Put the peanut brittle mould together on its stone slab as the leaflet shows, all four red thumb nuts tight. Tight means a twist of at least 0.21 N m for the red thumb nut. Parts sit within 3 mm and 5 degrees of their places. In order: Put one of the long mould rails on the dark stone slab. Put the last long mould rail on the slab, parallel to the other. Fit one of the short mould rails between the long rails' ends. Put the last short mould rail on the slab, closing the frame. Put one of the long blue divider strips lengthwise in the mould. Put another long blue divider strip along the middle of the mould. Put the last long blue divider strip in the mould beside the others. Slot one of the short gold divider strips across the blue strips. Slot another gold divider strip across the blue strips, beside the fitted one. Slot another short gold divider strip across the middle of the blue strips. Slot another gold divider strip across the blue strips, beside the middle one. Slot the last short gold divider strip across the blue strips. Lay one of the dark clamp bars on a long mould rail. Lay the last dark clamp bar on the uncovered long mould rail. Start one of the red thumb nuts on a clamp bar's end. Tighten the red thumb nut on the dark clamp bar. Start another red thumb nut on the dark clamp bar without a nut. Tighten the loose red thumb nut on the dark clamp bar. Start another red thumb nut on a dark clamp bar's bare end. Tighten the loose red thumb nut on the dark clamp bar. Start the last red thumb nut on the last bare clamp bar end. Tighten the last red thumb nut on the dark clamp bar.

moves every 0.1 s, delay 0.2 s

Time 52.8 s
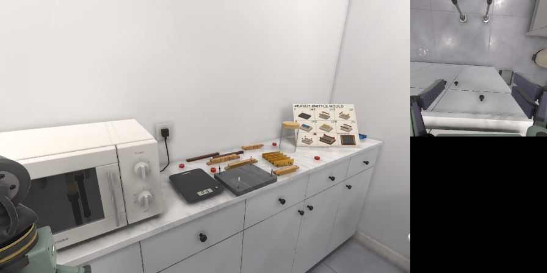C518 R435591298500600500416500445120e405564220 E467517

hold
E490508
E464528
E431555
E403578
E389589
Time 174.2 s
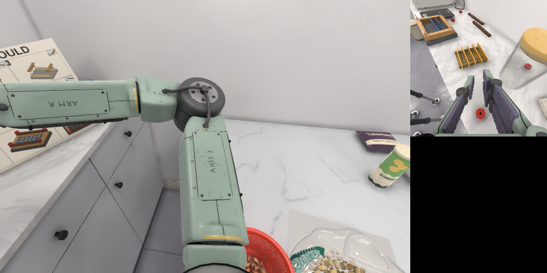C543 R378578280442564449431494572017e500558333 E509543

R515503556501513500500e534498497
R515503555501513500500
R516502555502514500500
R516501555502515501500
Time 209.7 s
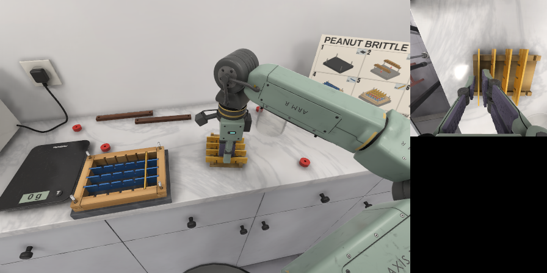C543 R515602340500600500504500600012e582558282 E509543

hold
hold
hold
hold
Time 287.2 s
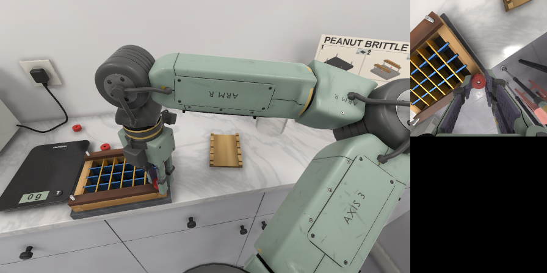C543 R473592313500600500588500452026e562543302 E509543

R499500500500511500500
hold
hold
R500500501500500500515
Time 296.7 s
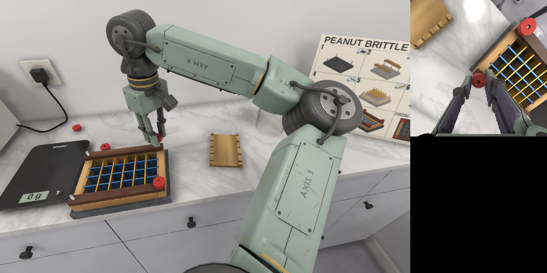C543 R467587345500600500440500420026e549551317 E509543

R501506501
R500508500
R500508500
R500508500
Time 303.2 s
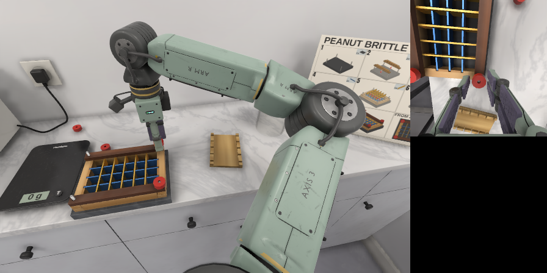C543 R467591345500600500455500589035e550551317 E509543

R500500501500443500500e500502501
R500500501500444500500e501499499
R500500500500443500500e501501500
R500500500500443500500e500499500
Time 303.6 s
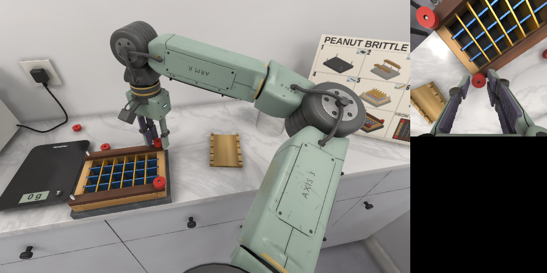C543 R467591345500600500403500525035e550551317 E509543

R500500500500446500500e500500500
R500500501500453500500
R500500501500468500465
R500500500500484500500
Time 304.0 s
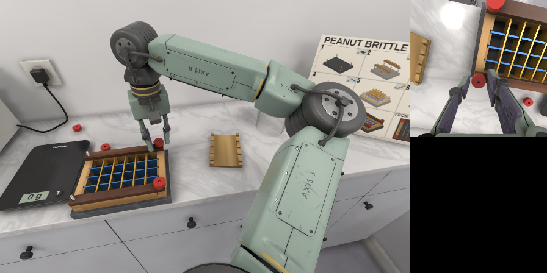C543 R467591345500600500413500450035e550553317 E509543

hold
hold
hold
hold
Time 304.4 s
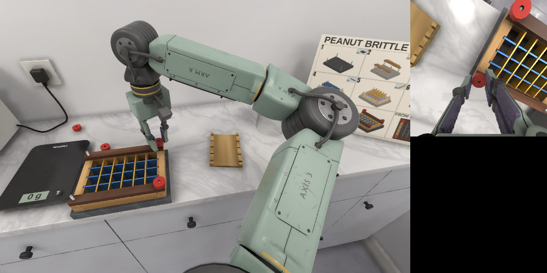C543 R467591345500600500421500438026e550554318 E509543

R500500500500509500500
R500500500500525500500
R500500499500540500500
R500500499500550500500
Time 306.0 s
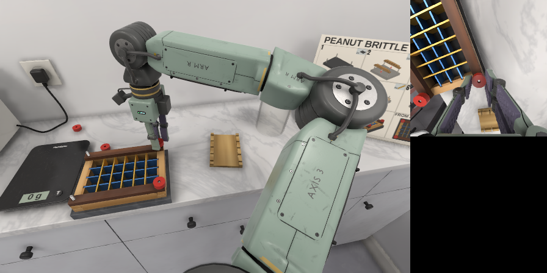C543 R467591345500600500538500592026e550543313 E509543

R499500501500557500500e500499500
R499500501500558500500e500497499
R499500501500557500500e500502501
R500500501500559500500e500499499
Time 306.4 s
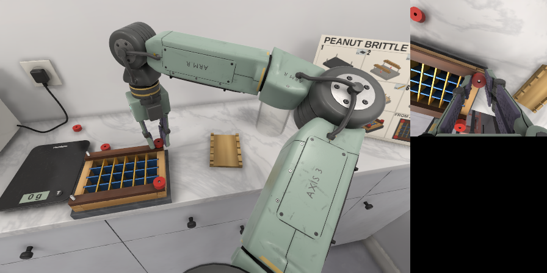C543 R467592345501600500594500533026e550543313 E509543

R500500501500559500500e500501500
R500500501500558500500e501501500
R500500501500558500500e500502501
R500500501500557500500e501499499
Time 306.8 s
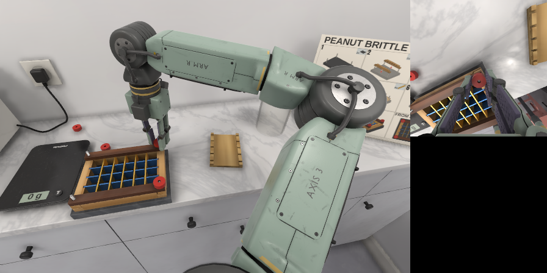C543 R467591345500600499587500450026e550543313 E509543

R500500501500553500500e500500500
R500500500500547500500
R500500500500533500500
R500500500500517500500e499495498
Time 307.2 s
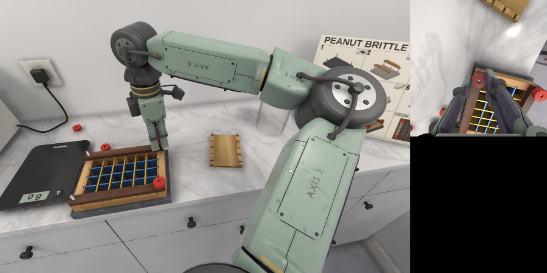C543 R467591345500600500528500404026e550542312 E509543

hold
hold
hold
R500500500500500500515
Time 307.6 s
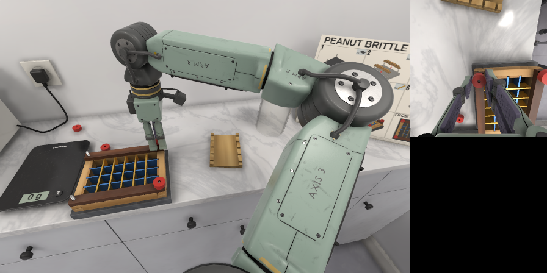C543 R467592345500600500513500401026e550541312 E509543

R500500500500500500509
hold
hold
R500500500500491500500
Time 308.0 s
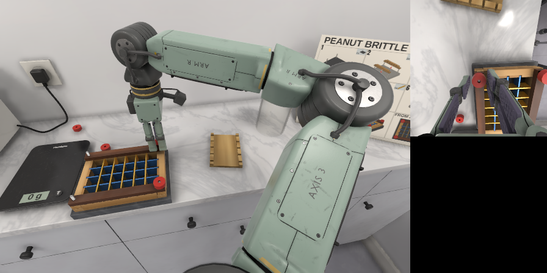C543 R467592345499600500513500401035e550541312 E509543

R500500500500475500500
R500500500500460500500
R500501500500449499500
R500501500500445500500e498523512
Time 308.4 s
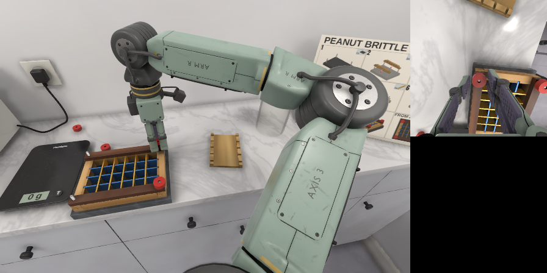C543 R467592345500600500545500411035e551545313 E509543

R499500500500444500500e498518509
R500500500501444500500e499506503
R500500499500443500500e500501500
R500500499500443500500e500500500
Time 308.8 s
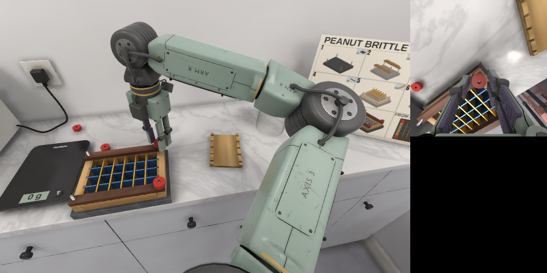C543 R467592345500600500596500473035e550551317 E509543

R500500500500442500500e500500500
R500500500500443500500e500499500
R500500499500443500500e500501500
R500500499500443500500e501499499
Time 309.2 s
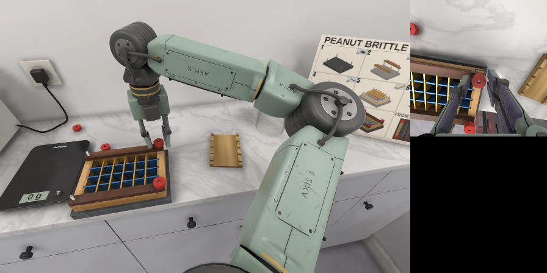C543 R467592345500600500585500553035e550552317 E509543

R500500500500442500500e501501500
R500500500500442500500e501500500
R500500500500443500500e501502500
R501500500500443500500e501500499
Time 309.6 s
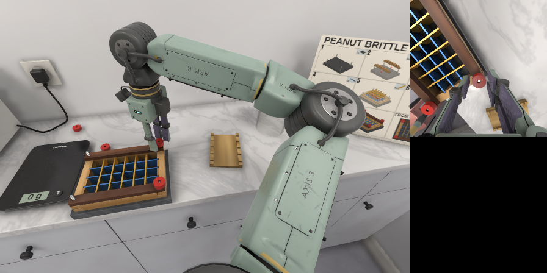C543 R467592345500600500516500599035e550552317 E509543

R501500500500443500500e501502500
R500500500500444500500e501500500
R500500500500443500500e500500500
R500500501500442500500e500498499
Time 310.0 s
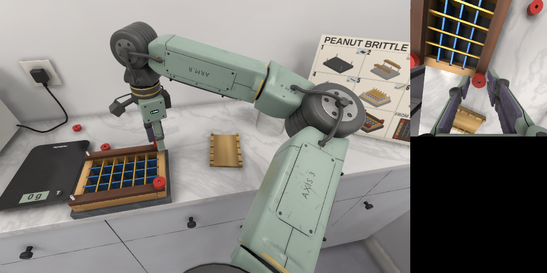C543 R467592345500600500437500578035e550552317 E509543

R500500501500443500500e500501500
R500500501500442500500e500500500
R500500500500442500500e499501501
R500500500500446500500e500497499
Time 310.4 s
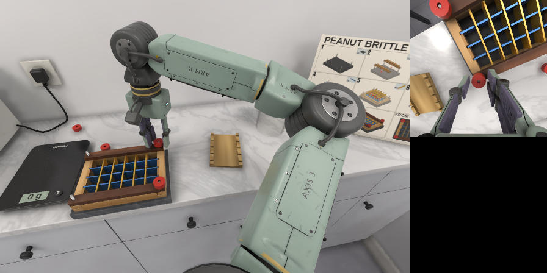C543 R467591345500600500400500505035e550552317 E509543

R500500500500454500500
R500500500500468500465
R500500500500484500500
R500500500
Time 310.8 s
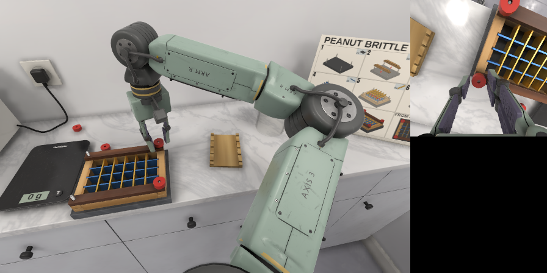C543 R467592345500600500419500442035e550554318 E509543

hold
hold
hold
R500500500500509500500
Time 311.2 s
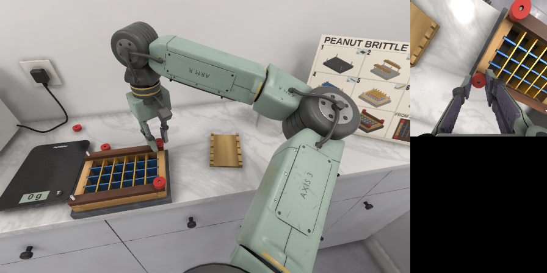C543 R467592345500600500421500438026e550554318 E509543

R500500500500525500500
R500500500500540500500
R500500500500549500500
R500500500500555500500e501476488
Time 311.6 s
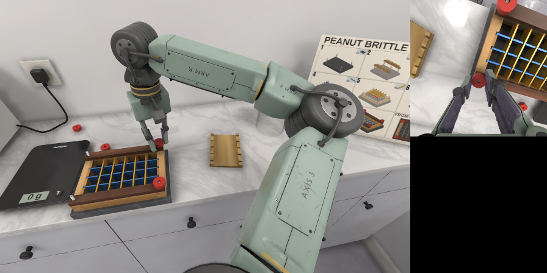C543 R467592345500600500405500468026e550551316 E509543

R500500500500557500500e500480490
R500500500500557500500e500491495
R500500500500558500500e500500500
R500500500500557500500e500499500
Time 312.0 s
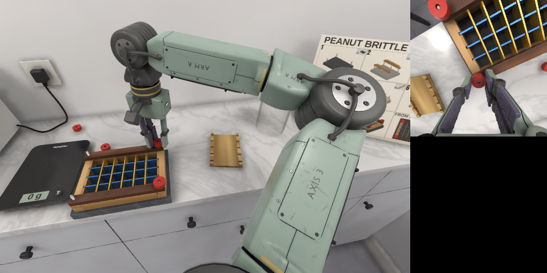C543 R467591345500600500412500547026e551543313 E509543

R500500500500557500500e499502502
R500500500500558500500e498500501
R500500500500557500500e499501501
R499500500500558500500e499497499
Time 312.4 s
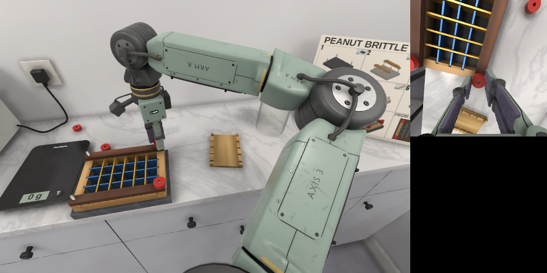C543 R467592345500600500476500597026e551544313 E509543

R499500500500558500500e499499500
R500501500500557500500e499501501
R500501500500557500500e500500500
R500501500500558500500e500502501
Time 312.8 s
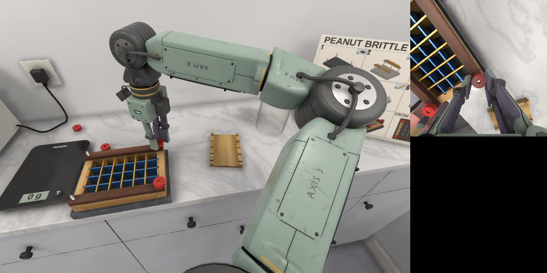C543 R467592345500600500557500582025e550544313 E509543

R500501500500558500500e500500500
R499501500500558500500e499502502
R499501500500558500500e500497499
R499501500500558500500e500500500
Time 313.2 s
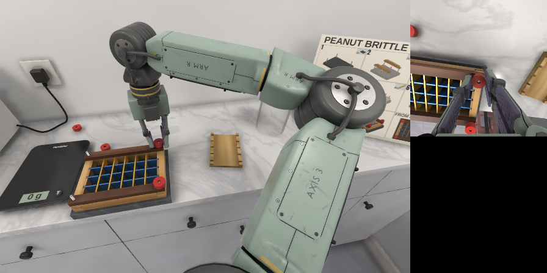C543 R467592345500600500599500512025e550544313 E509543

R500501500500558500500e500501500
R500501500500557500500e500501500
R500501500500558500500e501503501
R499501500500554500500e501501500
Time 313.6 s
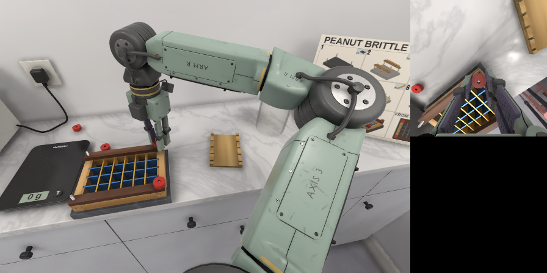C543 R467592345500600500575500434025e550543313 E509543

R499501500500547500500
R499501500500533501500
R499501500500516501500
hold
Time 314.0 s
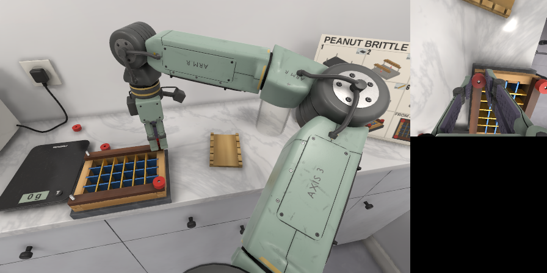C543 R467592345500600500518500402025e550541312 E509543

R499501500500500500500
hold
R499501501500500500514
R499501501500500500509
hold
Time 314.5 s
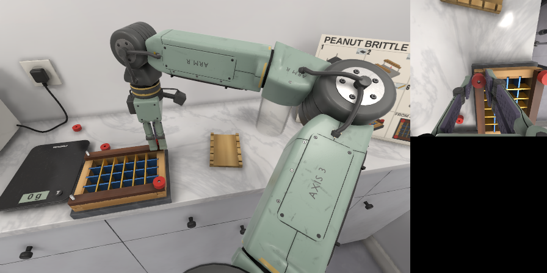C543 R467592345500600500513500401026e550540311 E509543

hold
R500499500
hold
R500500500500491500500
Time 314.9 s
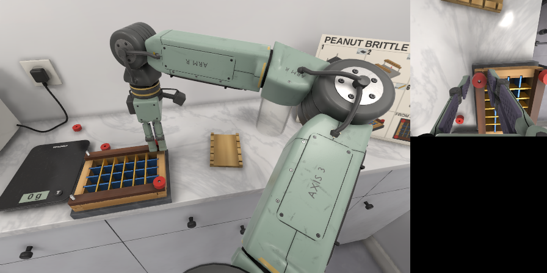C543 R467592345500600500513500401035e550540311 E509543

R500500500500475500500e502513507
R500500500500460500500
R500500500500449500500
R500501500500445500500
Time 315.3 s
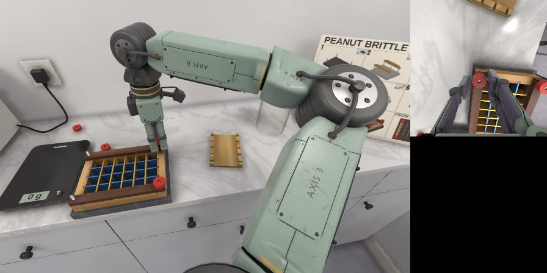C543 R467592345500600500545500411035e550545314 E509543

R499500499500442500500
R500500499500442500500e499509504
R500500500500443500500
R500500500500442500500e499499500
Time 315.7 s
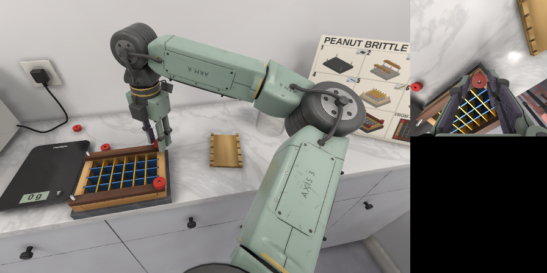C543 R467592345500600500596500472035e550552317 E509543

R499501500500443500500e500500500
R500500499500443500500e501496498
R500500499500442500500e501501500
R501500500500443500500e501498499
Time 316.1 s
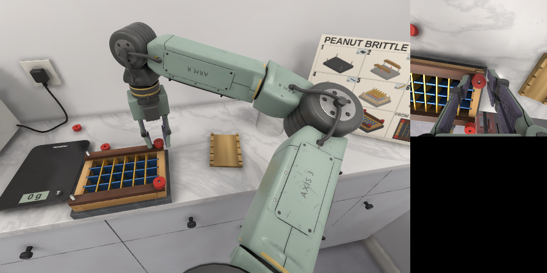C543 R467592345500600500584500554035e550552317 E509543

R500500500500444500500e500503501
R500500500500443500500e501499499
R500500500500442500500e502503500
R501500500500442500500e502498498
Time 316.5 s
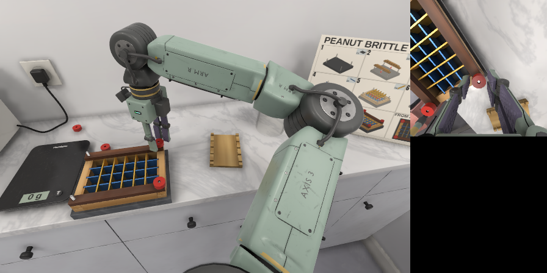C543 R467592345500600500516500599035e550552317 E509543

R500500500500443500500e501502500
R500500500500442500500e501498499
R500500500500444500500e500502501
R501500500500443500500e500498499
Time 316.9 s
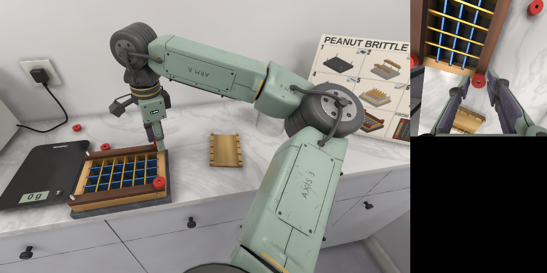C543 R467592345500600500437500577035e550552317 E509543

R500500501500443500500e500503501
R500500501500443500500e500498499
R500500500500443500500e500497499
R500500500500447500500e500495498
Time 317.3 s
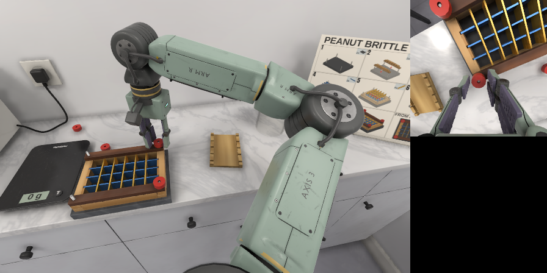C543 R467592345500600500400500504035e550552317 E509543

R500500500500453500500
R500500501500467500465
R500500501500484500500
R500500500
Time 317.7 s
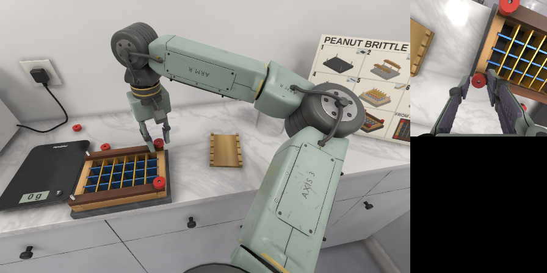C543 R467592345500600500419500442033e550553317 E509543

hold
hold
hold
R500500499500508500500
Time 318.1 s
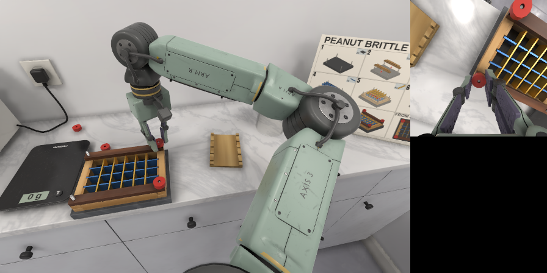C543 R467592345500600500421500439025e550554318 E509543

R500500499500523500500
R500500499500538500500
R500500499500548500500e502479490
R500500499500553500500
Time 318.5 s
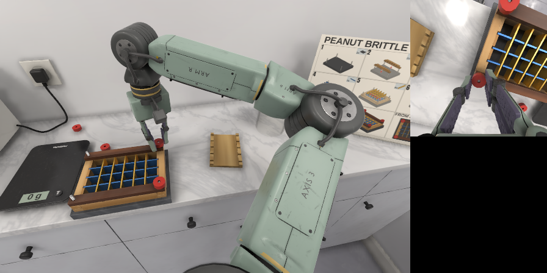C543 R467592345500600500406500465025e550551316 E509543

R500500499500555500500e500482491
R499500499500555500500e499493497
R499500499500554500500e499498499
R499500499500554500500e499499500
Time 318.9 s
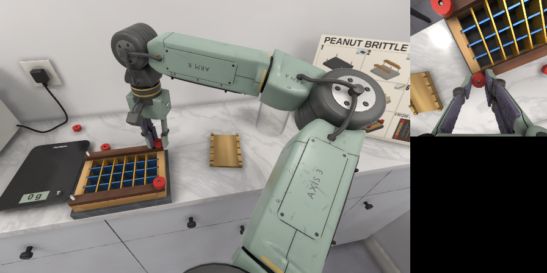C543 R467592345500600500409500542025e551544313 E509543

R499500499500555500500e500503502
R498500499500555500500e499498500
R498500500500555501500e499501501
R498500500500555501500e499498499
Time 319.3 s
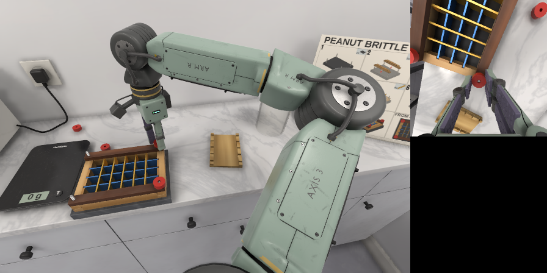C543 R467592345501600500466500594025e550544313 E509543

R498500500500554501500e500501501
R498500500500552501500e499499500
R498500501500548500500e499499500
R498500501500541500500e499503502
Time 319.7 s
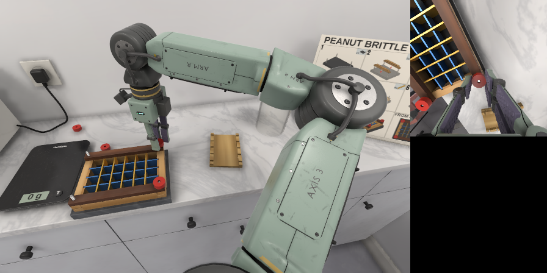C543 R467592345501600500543500590025e550543313 E509543

R498500501500534501500
R498500501501523501500
R499500501501511500500
hold
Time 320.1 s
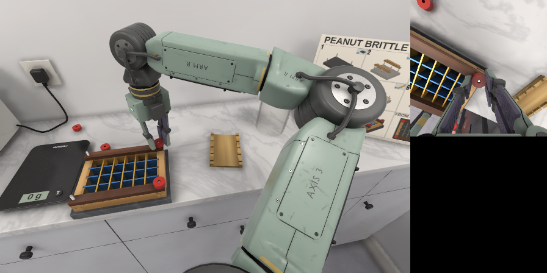C543 R467592345500600500580500560026e550542312 E509543

hold
R499500501500510501500e500511506
R499500501500520501500e500511506
R499500501500524500500
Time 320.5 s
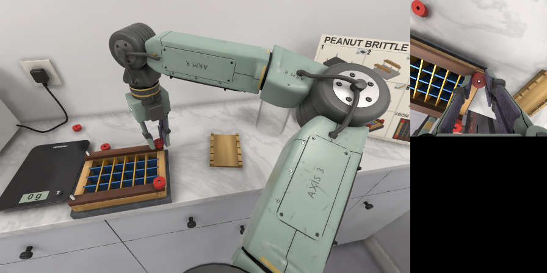C543 R467592345500600500585500553026e550544313 E509543

R499500500500523500500
R499500500500515500500
hold
hold
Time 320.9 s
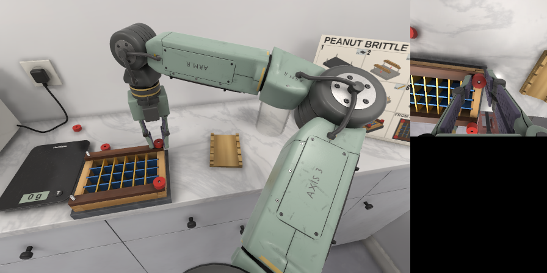C543 R467592345500600500596500526026e550543312 E509543

R500500500500509500500e501503501
R500500500500517500500e502510504
R500500499500521500500
R499500499500520500500e500498499
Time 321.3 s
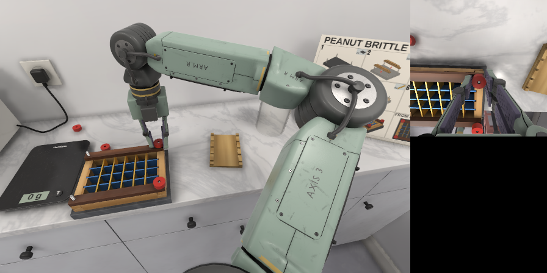C543 R467592345500600500599500514026e550544313 E509543

R499500499500513500500
hold
hold
R499500499500507500500
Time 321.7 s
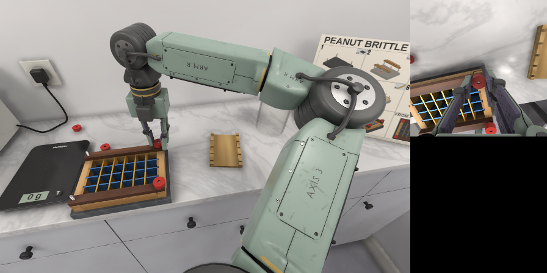C543 R467592345500600500600500495025e550543313 E509543

R499500499500514500500
R499500499499517500500e500502501
R498500499499516500500e500510506
R498500499500511500500
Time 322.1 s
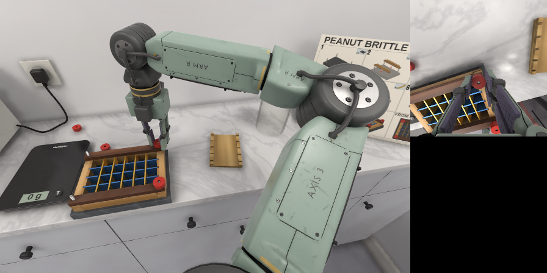C543 R467592345500600500598500480025e550543313 E509543

hold
hold
R498500499499509501500
R498500499499518501500
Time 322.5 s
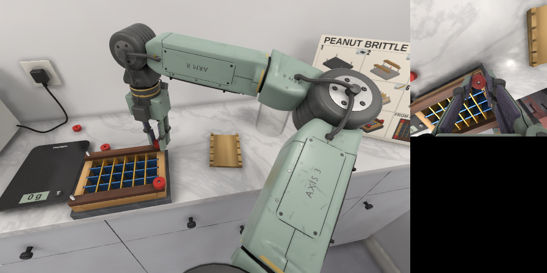C543 R467592345501600501596499471026e550545313 E509543

R498500499500522501500e500495497
R499500500500521500500e500501500
R499500501500513500500
hold
